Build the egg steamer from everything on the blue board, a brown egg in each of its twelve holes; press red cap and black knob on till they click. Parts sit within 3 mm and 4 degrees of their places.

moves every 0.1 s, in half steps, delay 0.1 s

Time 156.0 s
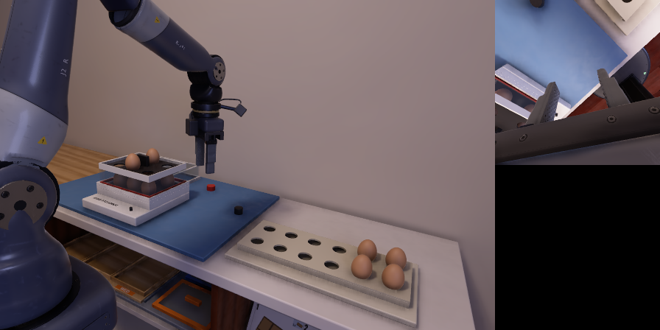C517 R478562437500600501547501412056e436460379

R614518437498504499500
R613518439498504499500
R614520437499506497500
R610520440501506498500
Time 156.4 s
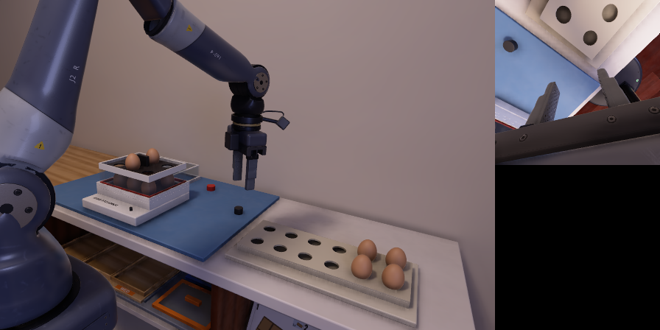C517 R505566423499600500543500410056e451465378

R610518440500504500500
R610518440498504499500
R610518440499506497500
R611520438
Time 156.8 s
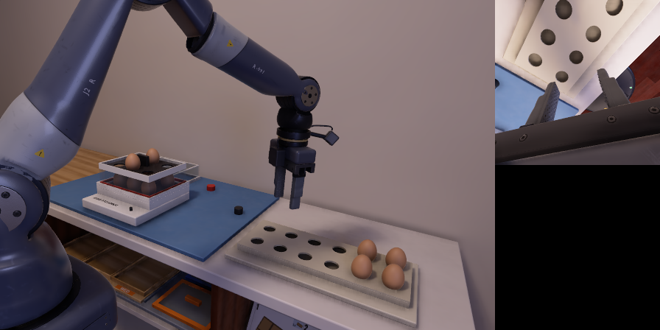C517 R526570412499600500540501408056e462470376

R610524440500504500500
R606528442500504500500
R596534448
R579540456499502497500
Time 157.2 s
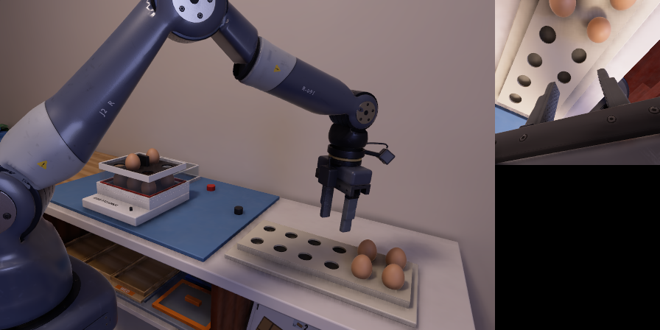C517 R550575399499600501537501407056e479482373

R549538473
R523530488
R506514497
hold
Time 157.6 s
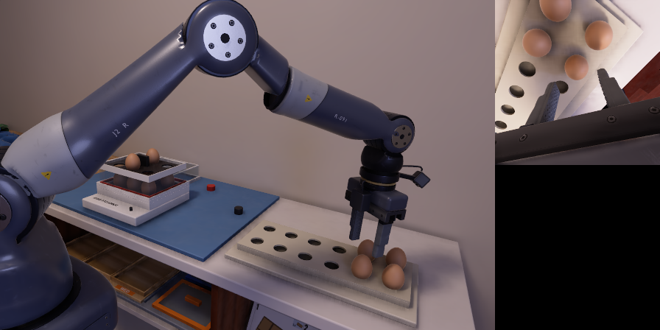C517 R563583392500600500536501407056e488492371

hold
hold
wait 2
R496498500
R495498501
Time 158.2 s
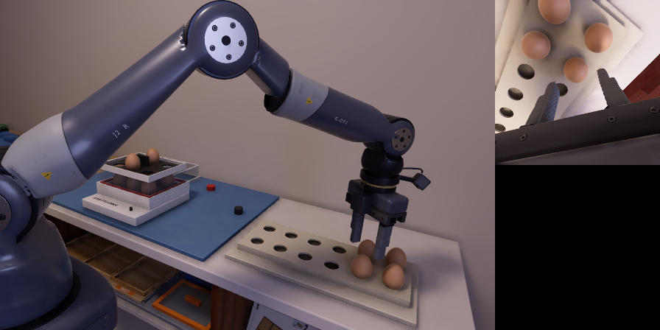C517 R563583392500600500536500407056e488492371

hold
hold
hold
R498514499
R499532502
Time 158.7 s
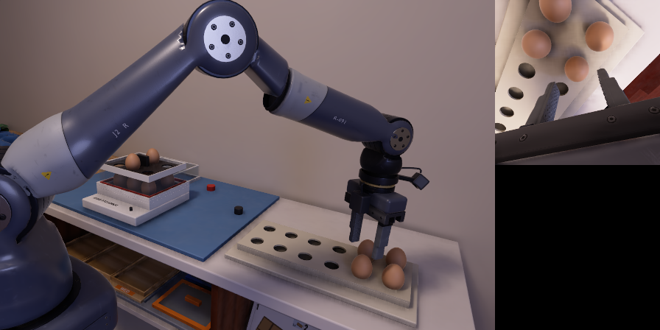C517 R562583393500600500536500407056e488492372

R499550502
R497556501
R498544499
R498528499
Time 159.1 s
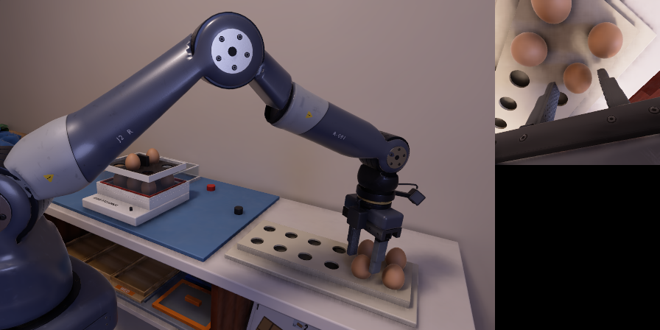C517 R562594393500600500536500407056e491497373

R498512499
hold
hold
R498498499500500500480
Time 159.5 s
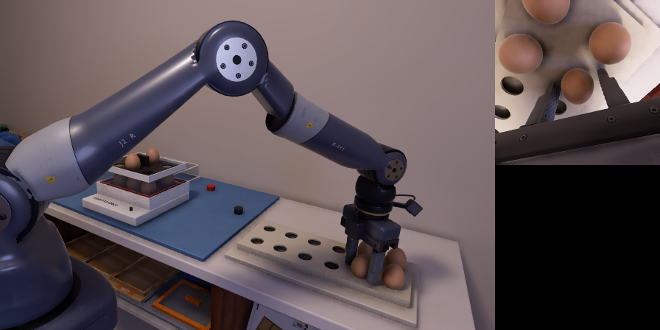C517 R562597393500600500536500407056e492497373

hold
hold
hold
hold
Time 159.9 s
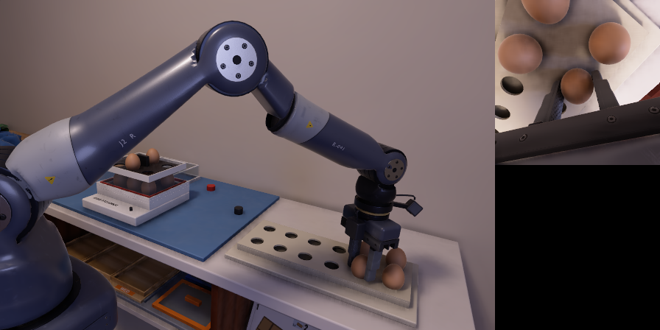C517 R562597393500600500536500407040e492498373

R498498499500500500494
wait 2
R498484499
R496468502
R478452513
R457444530
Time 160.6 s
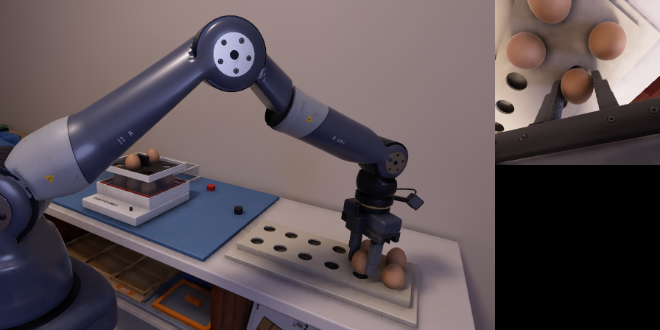C517 R561591394500600500536500407040e489494373

R429444549
R407452563
R399460568500502500500
R395464571
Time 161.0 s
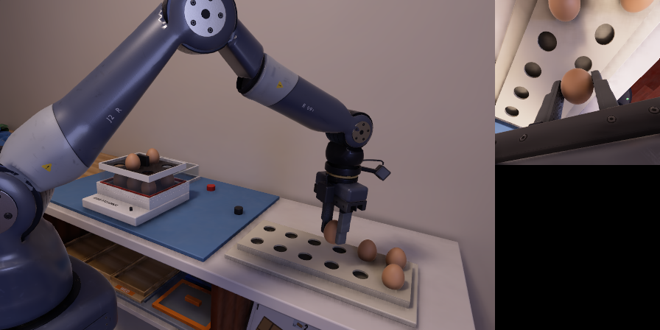C517 R543581407501600500536500407040e476481377

R398468570499502502500
R397468572
R395468571502502501500
R396468569502502501500
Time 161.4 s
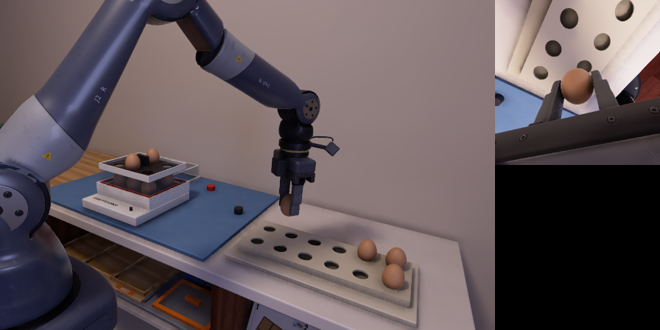C517 R523575420500600499535499406040e465474381

R395466571
R398468570499502502500
R396468573
R397468572502502501500
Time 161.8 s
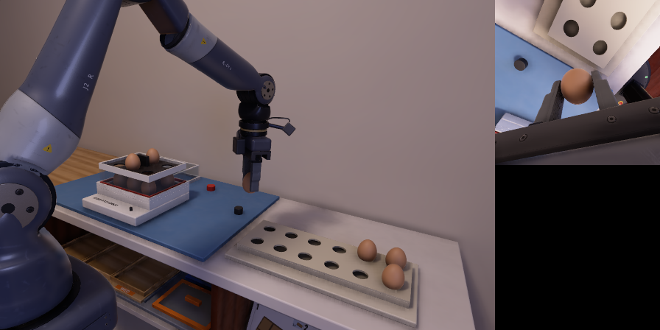C517 R501569435500600499533499406040e451467384

R395468571502502501500
R396468569502502501500
R395468571502502501500
R397468572500502500500
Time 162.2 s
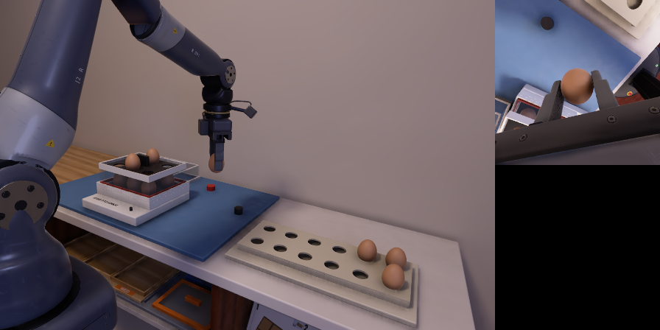C517 R475561452500600500532500405040e438464388

R398470570500502500500
R398470570501502503500
R397468572501502503500
R398470570502502501500
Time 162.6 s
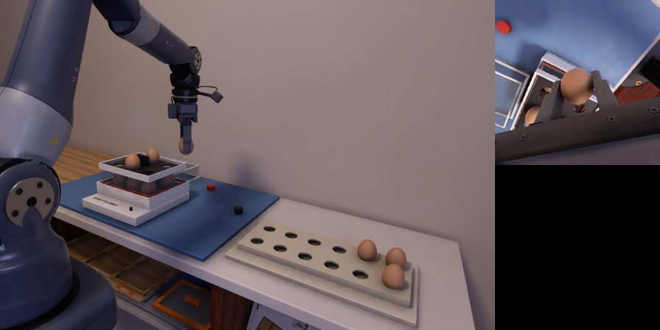C517 R456555466500600499530499405040e432465392

R398472570502502501500
R399474568502502501500
R395484571500502500500
R399502568500502500500
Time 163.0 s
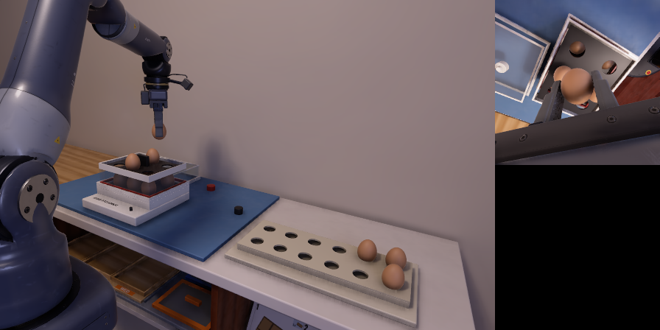C517 R430550483500600500529499404040e422470403

R419532554
R440554539
R469554521
R490538506
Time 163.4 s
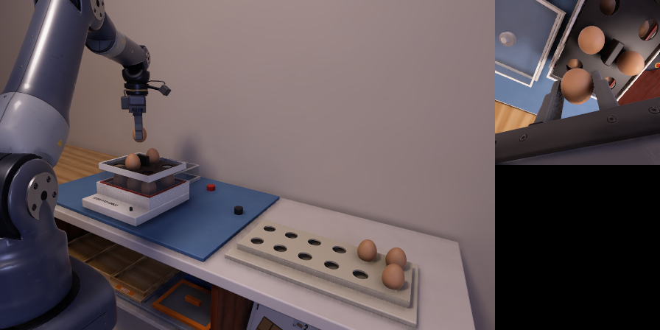C517 R417558492500600499528499404040e418476411

R499518497
hold
hold
hold
hold
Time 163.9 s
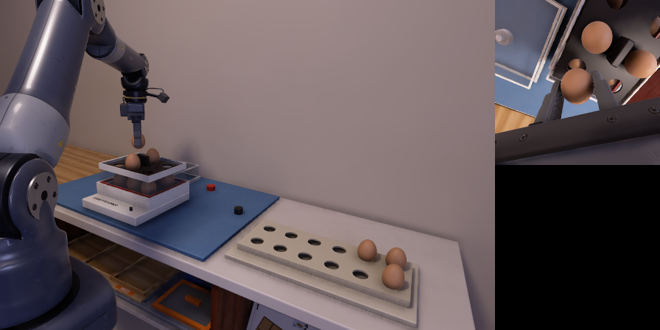C517 R416561493500600500528500404040e417477413

hold
R505498496
hold
hold
R502498497
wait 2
R499508497
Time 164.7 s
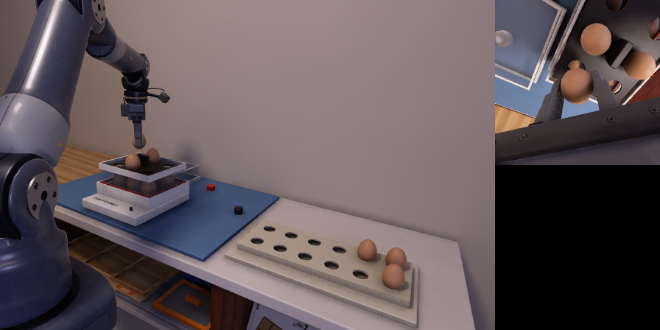C517 R417562492500600500528500404040e417477413

R498522499502500501500
R498536499
R501542498
R501538498
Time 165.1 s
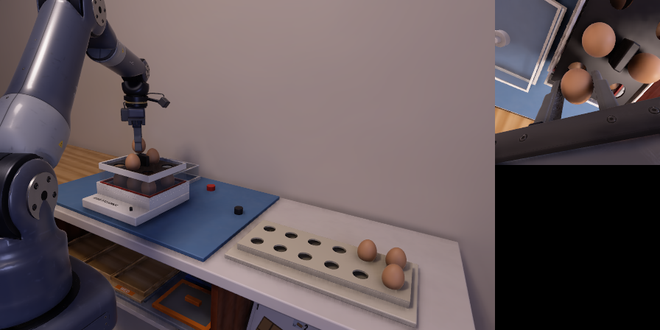C517 R417567493500600500528500404040e417479415

R501528498
R499512497
R500504496500500500510
R500504496500500500509
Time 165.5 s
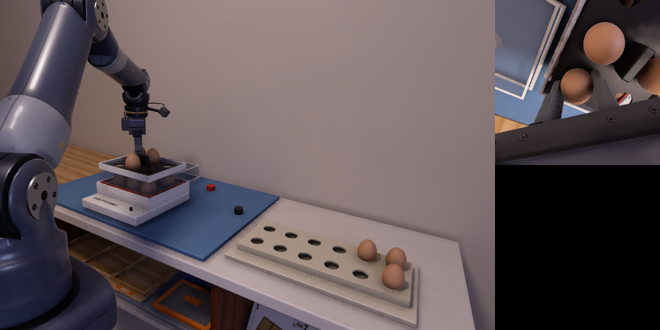C517 R417572493500600500528500404040e417480416

hold
hold
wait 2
R501484498
R501466498
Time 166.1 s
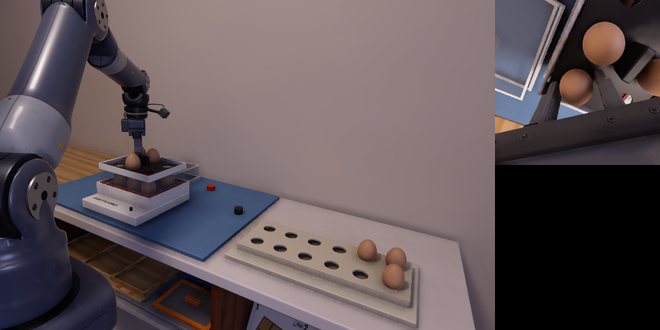C517 R416573493500600500528500404049e417480416

R504440498
R510420492500500500507
R539416477
R573426459
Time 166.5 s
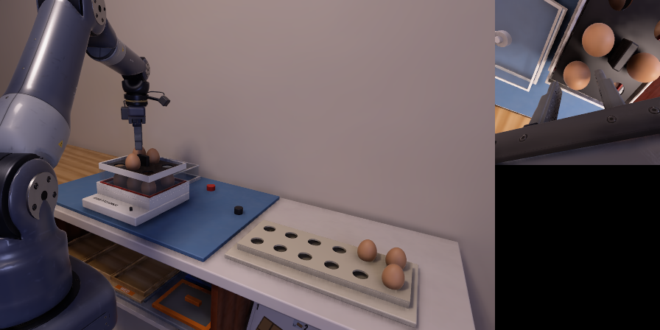C517 R417561492500600500528500404052e417477412

R600456445
R608488439
R612510436
R612518436500498500500
